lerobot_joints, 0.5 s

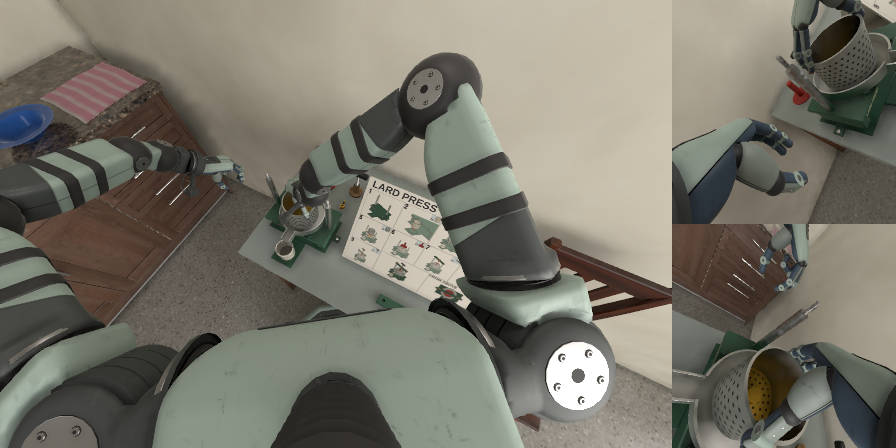R joints 115 -6 44 103 32 23 -9, 482 57 156, 1 1 -100, 91 41 2, 81, tips 14 -19 99, 18 94 102, 4 93 103, -11 91 102. L joints 107 46 46 82 22 -24 -97, 572 248 171, 1 1 -100, -56 83 0, 34, tips 12 -16 105, 20 -63 106, 5 -62 105, -8 -34 55. Torso joints 827. Base. Head -8 64. Camera 117 -6 738, 43 -6 -90, -14 -99 0
{"right_j1.pos": 114.5, "right_j2.pos": -5.6, "right_j3.pos": 44.4, "right_j4.pos": 102.8, "right_j5.pos": 32.4, "right_j6.pos": 23.0, "right_j7.pos": -9.4, "right_grip.pos": 100, "right_thumb_x.pos": 13.7, "right_thumb_y.pos": -18.8, "right_thumb_z.pos": 99.2, "right_index_x.pos": 18.0, "right_index_y.pos": 94.2, "right_index_z.pos": 101.6, "right_middle_x.pos": 3.6, "right_middle_y.pos": 93.5, "right_middle_z.pos": 102.9, "right_ring_x.pos": -10.8, "right_ring_y.pos": 90.6, "right_ring_z.pos": 101.9, "left_j1.pos": 106.7, "left_j2.pos": 46.2, "left_j3.pos": 46.3, "left_j4.pos": 81.9, "left_j5.pos": 21.5, "left_j6.pos": -24.1, "left_j7.pos": -97.4, "left_grip.pos": 42, "left_thumb_x.pos": 12.3, "left_thumb_y.pos": -15.9, "left_thumb_z.pos": 104.8, "left_index_x.pos": 20.0, "left_index_y.pos": -62.8, "left_index_z.pos": 105.8, "left_middle_x.pos": 4.8, "left_middle_y.pos": -62.4, "left_middle_z.pos": 105.4, "left_ring_x.pos": -8.3, "left_ring_y.pos": -34.1, "left_ring_z.pos": 55.2, "t1.pos": 826.8, "forward.pos": 0.0, "left.pos": 0.0, "turn_left.pos": 0.0, "pan.pos": -8.0, "tilt.pos": 64.1}

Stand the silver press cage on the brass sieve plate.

{"right_j1.pos": 113.9, "right_j2.pos": -5.8, "right_j3.pos": 44.0, "right_j4.pos": 102.4, "right_j5.pos": 32.1, "right_j6.pos": 23.3, "right_j7.pos": -9.6, "right_grip.pos": 100, "right_thumb_x.pos": 14.0, "right_thumb_y.pos": -19.4, "right_thumb_z.pos": 99.2, "right_index_x.pos": 18.0, "right_index_y.pos": 94.7, "right_index_z.pos": 102.4, "right_middle_x.pos": 3.7, "right_middle_y.pos": 94.7, "right_middle_z.pos": 102.8, "right_ring_x.pos": -10.7, "right_ring_y.pos": 91.8, "right_ring_z.pos": 101.9, "left_j1.pos": 106.6, "left_j2.pos": 46.1, "left_j3.pos": 46.3, "left_j4.pos": 81.7, "left_j5.pos": 21.5, "left_j6.pos": -24.2, "left_j7.pos": -97.4, "left_grip.pos": 42, "left_thumb_x.pos": 12.3, "left_thumb_y.pos": -15.2, "left_thumb_z.pos": 104.8, "left_index_x.pos": 19.9, "left_index_y.pos": -62.1, "left_index_z.pos": 105.8, "left_middle_x.pos": 4.7, "left_middle_y.pos": -61.7, "left_middle_z.pos": 105.4, "left_ring_x.pos": -8.3, "left_ring_y.pos": -34.1, "left_ring_z.pos": 54.7, "t1.pos": 826.8, "forward.pos": 0.0, "left.pos": 0.0, "turn_left.pos": 0.0, "pan.pos": -8.0, "tilt.pos": 64.0}
